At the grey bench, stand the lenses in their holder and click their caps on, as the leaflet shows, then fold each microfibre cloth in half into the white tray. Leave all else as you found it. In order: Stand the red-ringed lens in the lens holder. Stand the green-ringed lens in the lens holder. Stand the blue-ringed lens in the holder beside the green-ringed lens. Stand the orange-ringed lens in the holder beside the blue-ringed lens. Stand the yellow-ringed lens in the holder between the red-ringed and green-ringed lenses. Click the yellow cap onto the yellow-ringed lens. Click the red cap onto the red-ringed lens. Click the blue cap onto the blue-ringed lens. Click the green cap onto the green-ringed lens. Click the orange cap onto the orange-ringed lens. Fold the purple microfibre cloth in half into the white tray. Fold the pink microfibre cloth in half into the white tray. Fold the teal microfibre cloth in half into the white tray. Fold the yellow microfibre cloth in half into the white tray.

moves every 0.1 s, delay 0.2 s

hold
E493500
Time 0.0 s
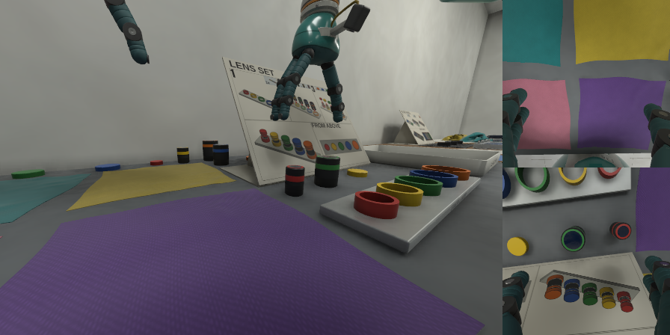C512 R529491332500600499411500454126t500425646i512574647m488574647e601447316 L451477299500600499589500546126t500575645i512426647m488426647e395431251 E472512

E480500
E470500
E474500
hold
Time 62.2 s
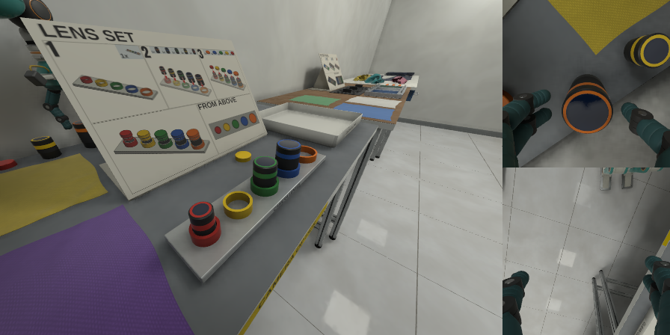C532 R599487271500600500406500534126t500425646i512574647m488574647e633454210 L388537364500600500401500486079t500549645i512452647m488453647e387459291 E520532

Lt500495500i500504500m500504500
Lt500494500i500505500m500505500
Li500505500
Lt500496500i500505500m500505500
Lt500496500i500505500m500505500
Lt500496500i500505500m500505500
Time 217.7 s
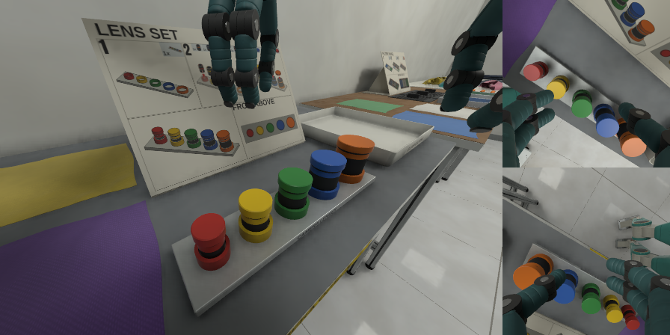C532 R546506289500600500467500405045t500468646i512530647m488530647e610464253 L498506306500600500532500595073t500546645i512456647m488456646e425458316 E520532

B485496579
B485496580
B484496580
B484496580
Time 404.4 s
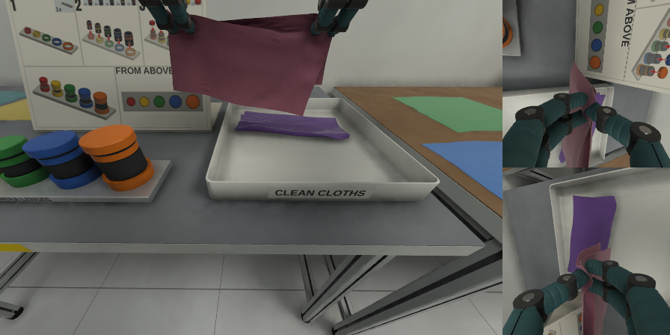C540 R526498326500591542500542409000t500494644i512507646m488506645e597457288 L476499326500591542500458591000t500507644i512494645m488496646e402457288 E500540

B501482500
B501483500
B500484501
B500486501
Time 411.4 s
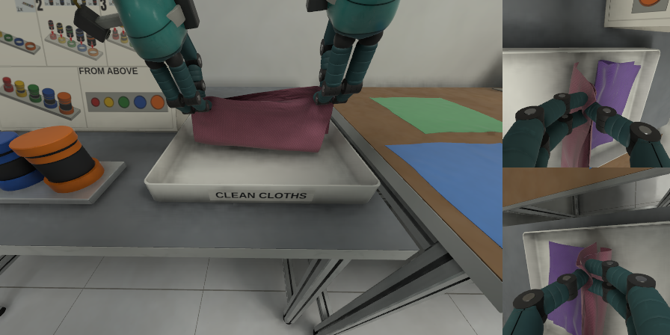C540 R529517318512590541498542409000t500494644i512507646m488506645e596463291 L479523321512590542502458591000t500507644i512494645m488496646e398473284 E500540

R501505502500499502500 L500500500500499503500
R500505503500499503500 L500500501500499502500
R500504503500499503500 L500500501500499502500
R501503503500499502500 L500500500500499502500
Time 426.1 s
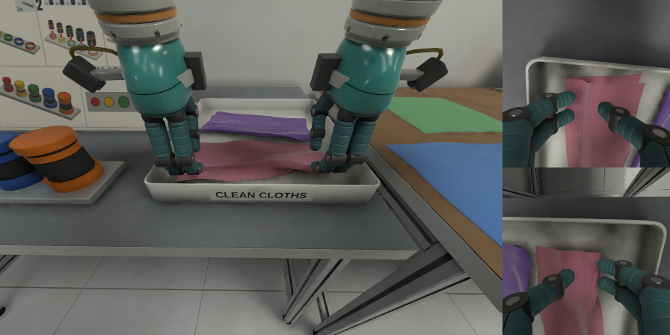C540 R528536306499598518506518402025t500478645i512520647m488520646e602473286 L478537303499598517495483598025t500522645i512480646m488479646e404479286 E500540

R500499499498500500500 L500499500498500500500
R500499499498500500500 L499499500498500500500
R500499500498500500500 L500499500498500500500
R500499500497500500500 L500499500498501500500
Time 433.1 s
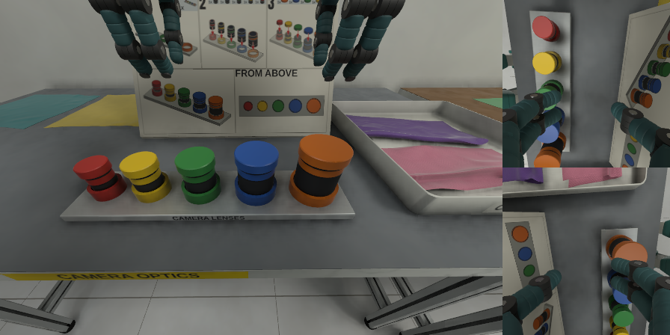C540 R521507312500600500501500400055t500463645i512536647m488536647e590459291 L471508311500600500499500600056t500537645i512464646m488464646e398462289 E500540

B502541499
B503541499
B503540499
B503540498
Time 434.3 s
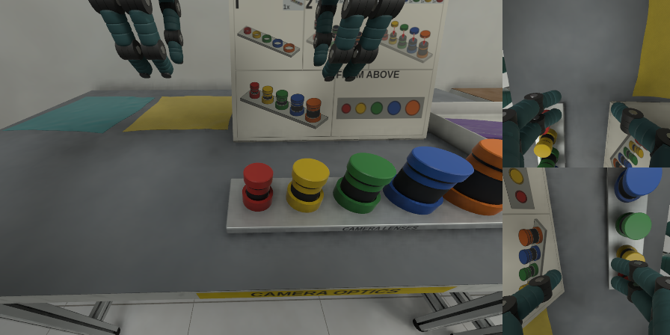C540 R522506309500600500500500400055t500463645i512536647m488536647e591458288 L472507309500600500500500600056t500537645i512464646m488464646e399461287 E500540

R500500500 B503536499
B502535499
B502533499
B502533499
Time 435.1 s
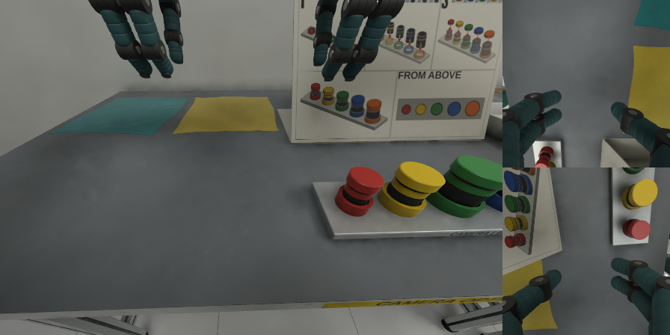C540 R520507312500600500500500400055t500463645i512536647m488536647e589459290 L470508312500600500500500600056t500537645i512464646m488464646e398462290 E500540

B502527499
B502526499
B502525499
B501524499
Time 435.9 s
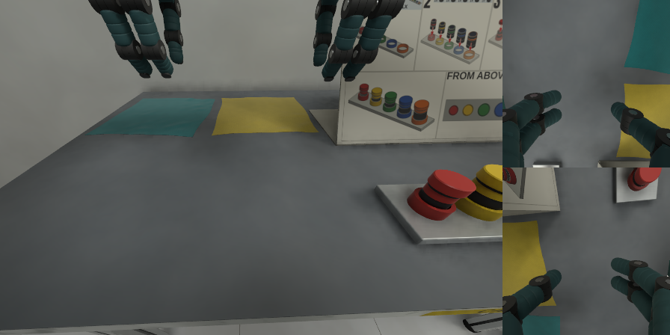C539 R522505313500600500500500400055t500463645i512536647m488536647e592457292 L472506313500600500500500600056t500537645i512464646m488464646e400460291 E500540

B501516499
B501515499
B501513500
B500512500
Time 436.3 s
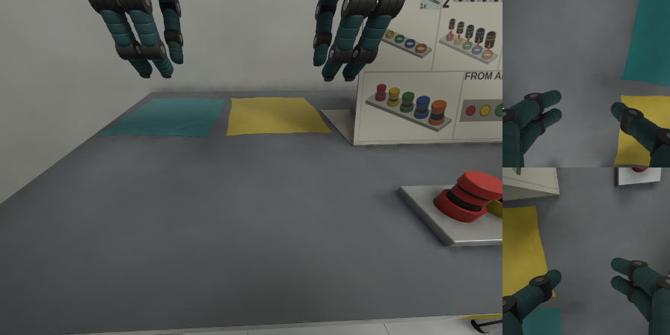C540 R523507311500600500500500400055t500463645i512536647m488536647e594459289 L473508311500600500500500600056t500537645i512464646m488464646e402462289 E500540

B500510500
B501508499
B501506499
B500505500
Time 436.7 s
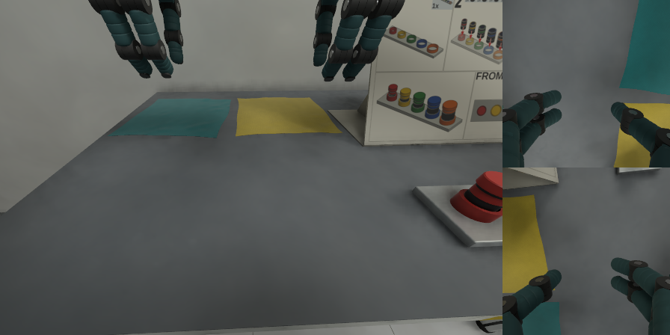C540 R525509307500600500500500400055t500463645i512536647m488536647e596461287 L475510307500600500500500600056t500537645i512464646m488464646e404464286 E500540

B500504500
hold
hold
B500501500
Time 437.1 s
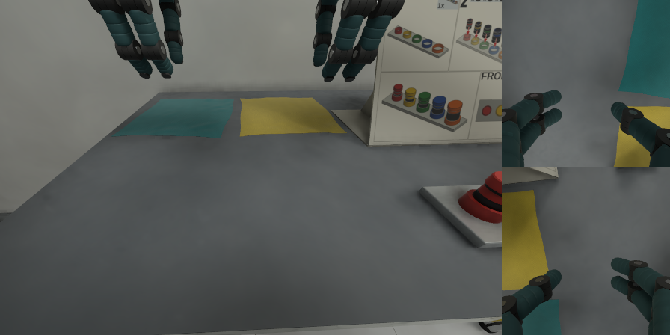C539 R523506312500600500502500400055t500463645i512536647m488536647e595458292 L473507311500600500498500600056t500537645i512464646m488464646e403461288 E500540

hold
B500503500
B500504500
B500505500
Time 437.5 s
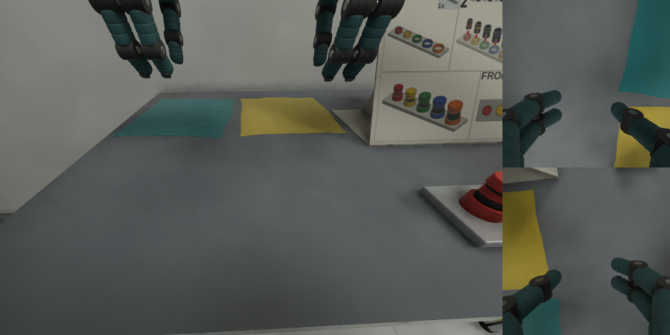C539 R523506312500600500502500400055t500463645i512536647m488536647e595458292 L473507311500600500498500600056t500537645i512464646m488464646e403461288 E500540

B501505500
B501506500
B500507500
B500508500
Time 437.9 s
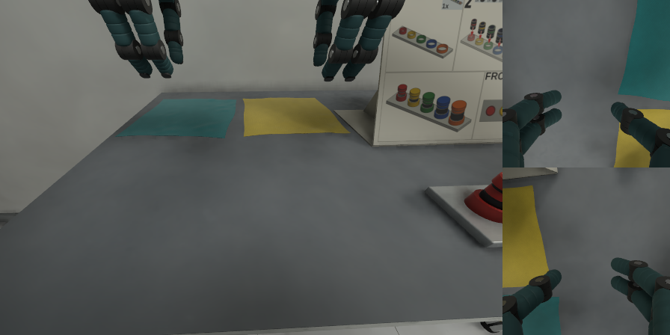C540 R523508312500600500501500400055t500463645i512536647m488536647e594460292 L473509312500600500499500600056t500537645i512464646m488464646e402463290 E500540

B501508500
B501509500
B501509499
B500509499
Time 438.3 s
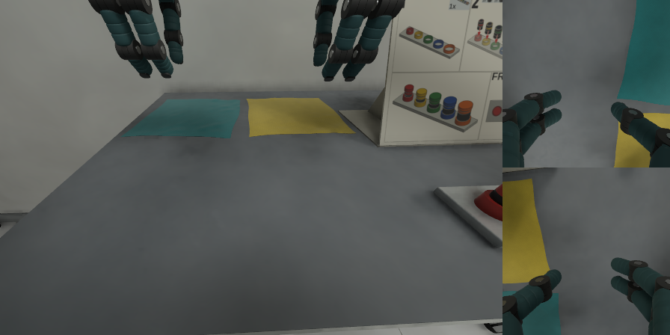C540 R523506311500600500500500400055t500463645i512536647m488536647e593458290 L472507311500600500499500600056t500537645i512464646m488464646e401461289 E500540

B500510500
B501511500
B501511500
B501510499
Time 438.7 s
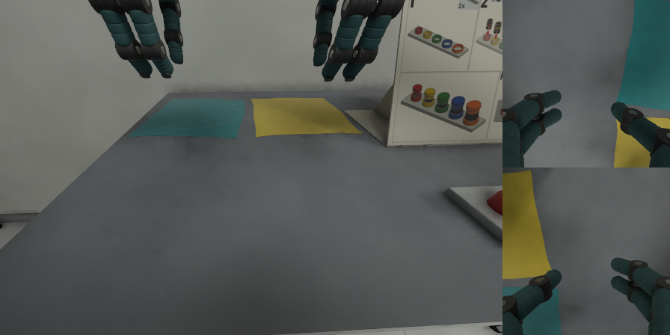C540 R520505309500600500500500400055t500463645i512536647m488536647e590457288 L470506309500600500500500600056t500537645i512464646m488464646e398460287 E500540

B501510499
B501511500
B500511500
B500510500
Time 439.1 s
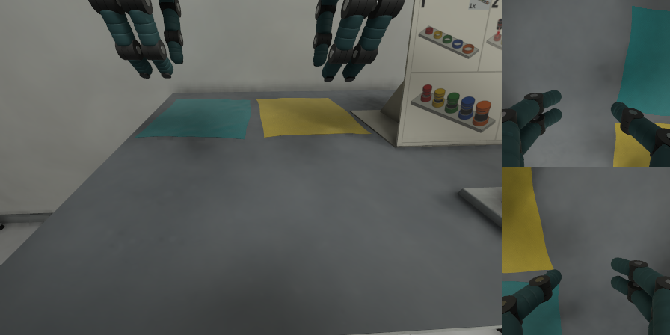C540 R529507309500600500499500400055t500463645i512536647m488536647e600458287 L479508309500600500501500600056t500537645i512464646m488464646e408462288 E500540

B501509500
B501509500
B501509499
B500509499
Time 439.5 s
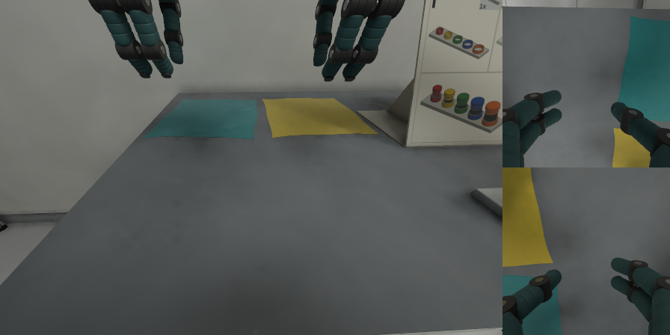C540 R520509314500600500500500400055t500463645i512536647m488536647e592461294 L470510314500600500499500600056t500537645i512464646m488464646e400464292 E500540

B500508500
B500507500
B501507500
B501506500
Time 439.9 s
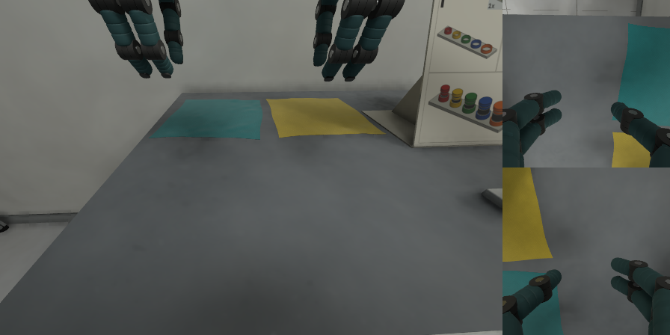C540 R523507310500600500500500400055t500463645i512536647m488536647e595459289 L473508310500600500500500600056t500537645i512464646m488464646e403462288 E500540

B500505500
B500504500
B500503500
B500502500
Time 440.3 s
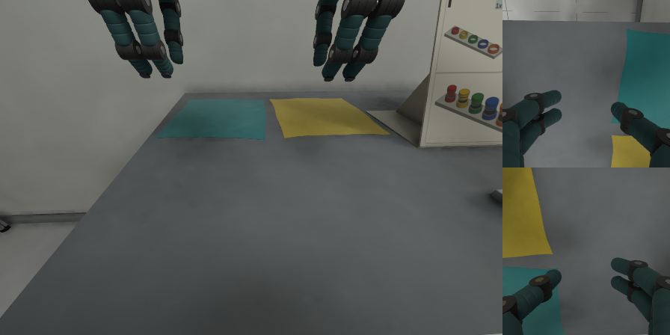C540 R527505305500600500499500400055t500463645i512536647m488536647e598456284 L477506306500600500500500600056t500537645i512464646m488464646e406460284 E500540

hold
hold
hold
hold
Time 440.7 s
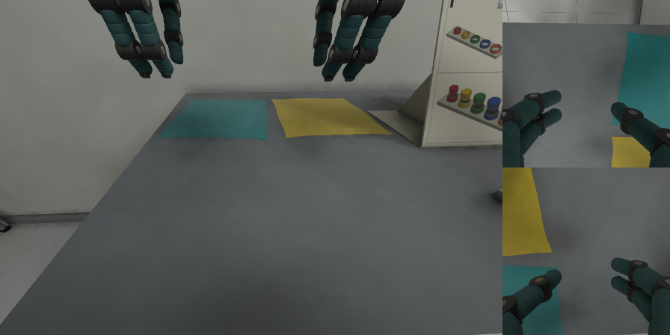C540 R524511310500600500500500400055t500463645i512536647m488536647e595463288 L474512310500600500500500600056t500537645i512464646m488464646e403466288 E500540

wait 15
B501500501
hold
hold
hold
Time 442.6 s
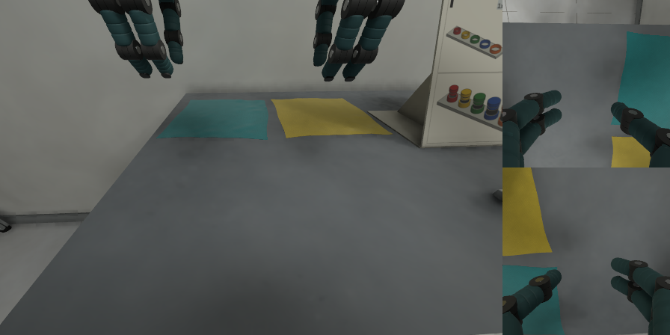C540 R524511310500600500500500400055t500463645i512536647m488536647e595463289 L474512310500600500500500600056t500537645i512464646m488464646e403466288 E500540

hold
hold
hold
hold
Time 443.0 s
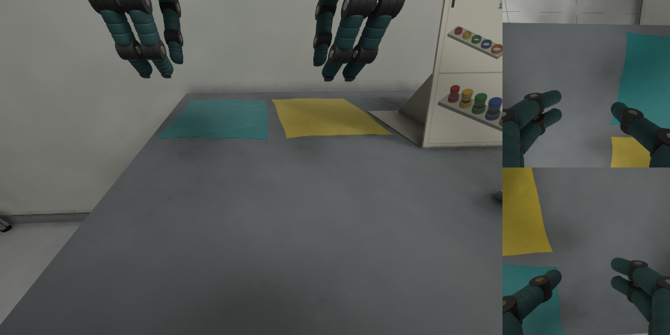C540 R524511310500600500500500400055t500463645i512536647m488536647e595463288 L474512310500600500500500600056t500537645i512464646m488464646e403466288 E500540

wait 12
R497503506 L497503506
R494507513 L494507513
R491512519 L491512520
R489515524 L489515525500501500500
R487517528500501500500 L487517528499501500500
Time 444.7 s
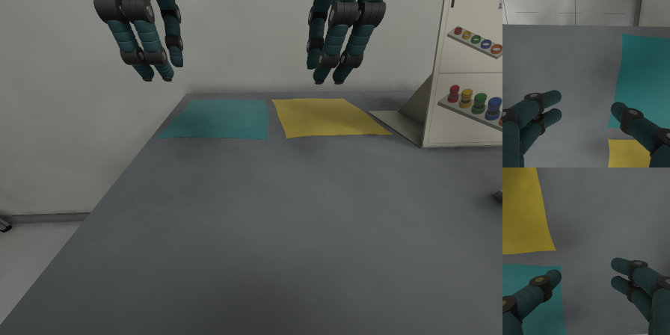C540 R522513314500600500500500400056t500463645i512536647m488536647e593464289 L472514314500600500500500600056t500537645i512464646m488464646e403466288 E500540

R487517530 L487517530
R487517531 L487517531
R486517531 L486517531
R486517531500500500500 L486518531500501500500
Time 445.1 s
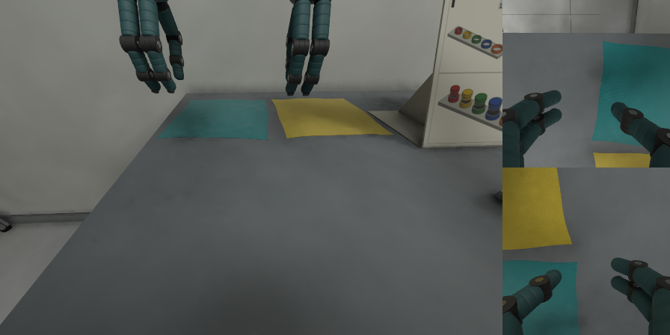C540 R516521328500600499499499400056t500463645i512536647m488536647e582468294 L466522328500600499501501600056t500537645i512464646m488464646e403470288 E500540

R486517530 L486518531
R486517530501501499500 L487518530
R487517530 L487517530
R488516527 L488516526500501500500
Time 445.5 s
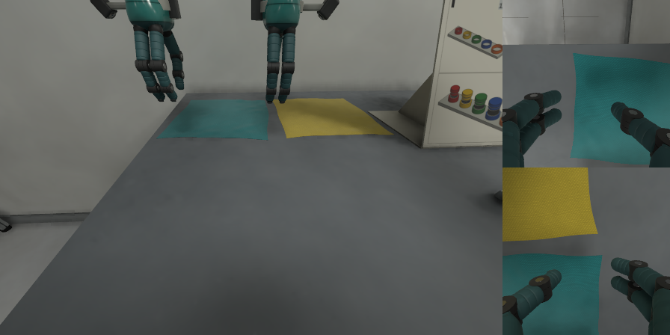C540 R510528339500600498498498400056t500463645i512536647m488536647e572471296 L460529340500600498502502600056t500537645i512464646m488464646e406473289 E500540

R491515522 L490515522
R494513515 L493513515
R496512509 L497512510
R497511505 L498512506
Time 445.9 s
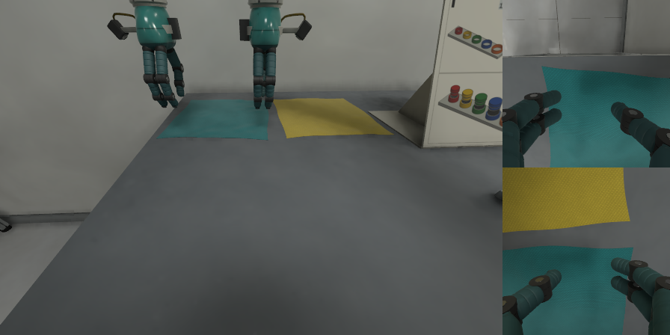C540 R506535350500600498498498400056t500463645i512536647m488536647e558474297 L456537351500600497503503600056t500537645i512464646m488464646e411475291 E500540

R499512503500500500500 L499512503
R499513502 L499512502
R500513501 L500513501
R500512500 L500513500
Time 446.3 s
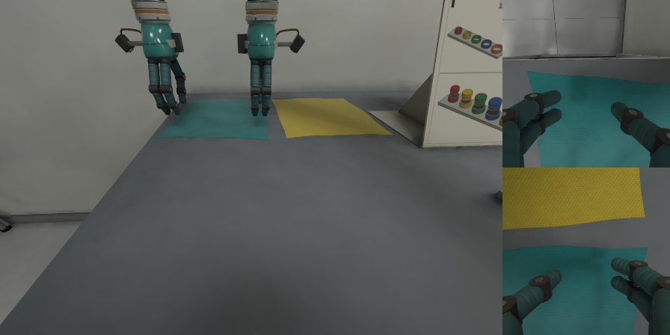C540 R505541352500600498498498400056t500463645i512536647m488536647e552477296 L455542354500600498503502600056t500537645i512464646m488464646e414478292 E500540

R500511500 L500512499
R500506500
R500502500 L500502500
hold
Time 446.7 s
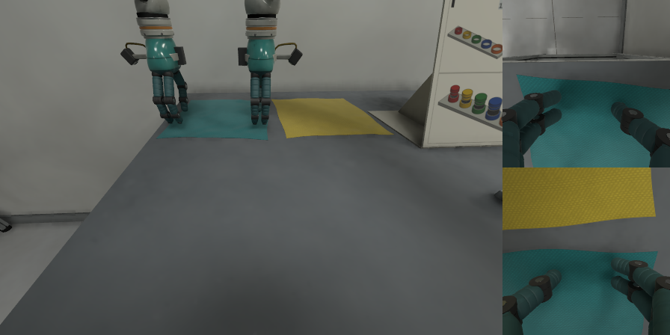C540 R505546352500600498498498400056t500463645i512536647m488536647e551479296 L455547353500600498503502600056t500537645i512464646m488464646e415480292 E500540

hold
R500502500 L500502500
R500503500 L500504500
R500504500 L500504500
R500504500 L500504500
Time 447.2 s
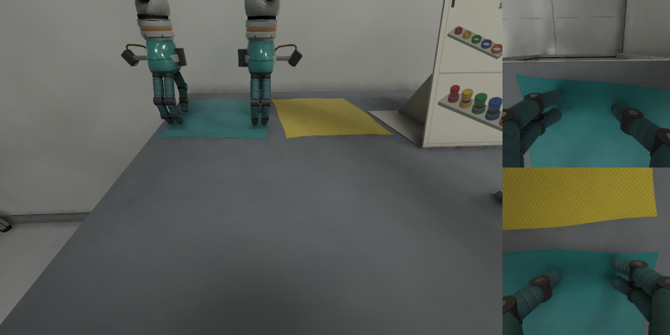C540 R505546352500600498497498400056t500463645i512536647m488536647e551479295 L455547353500600498503502600056t500537645i512464646m488464646e415481292 E500540

R500504500 L500504500
R500504500 L500504500
hold
hold
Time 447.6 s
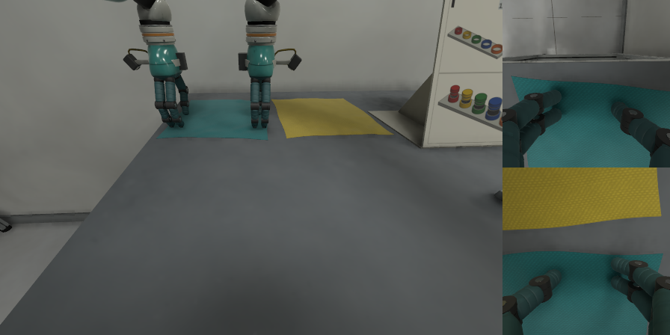C540 R505548352500600498497498400056t500463645i512536647m488536647e551480295 L455549353500600498503502600056t500537645i512464646m488464646e415481292 E500540

R500502496 L500502497
R500502493 L499501494
R500501491e510498501 L500501491
R500501491i500503501e510498501 L500501491
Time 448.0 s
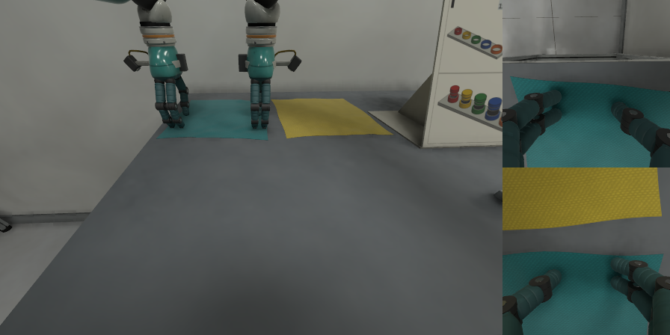C540 R505548352500600498498498400054t500463645i512534646m488534646e552481295 L455550353500600499503501600057t500538645i512464646m488464646e414482291 E500540

R499501491i500504501m500504501 L500501491
R500502491i500504501 L500501491t500497500
R500502491i500505501m500504501 L500501491
R500502491i500506501 L500501491
